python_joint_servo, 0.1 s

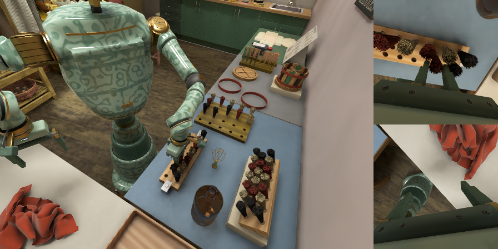R joints 118 83 -120 135 -123 100 -159, 312 -341 207, 1 0 -100, 0 -100 0, 110. L joints 63 13 -65 75 96 -120 120, 512 70 98, 2 1 -100, 44 -90 0, 30. Torso joints 413. Base. Camera 827 -158 710, -54 44 -72, 57 82 6
right.servo_j([2.059, 1.442, -2.088, 2.354, -2.148, 1.753, -2.782])
right.gripper.move(0.110)
left.servo_j([1.106, 0.225, -1.137, 1.312, 1.680, -2.086, 2.096])
left.gripper.move(0.030)
torso.move(0.413)
base.move(0.000, 0.000, 0.000)

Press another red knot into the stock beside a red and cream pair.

left.servo_j([1.107, 0.229, -1.138, 1.317, 1.686, -2.090, 2.101])
left.gripper.move(0.039)
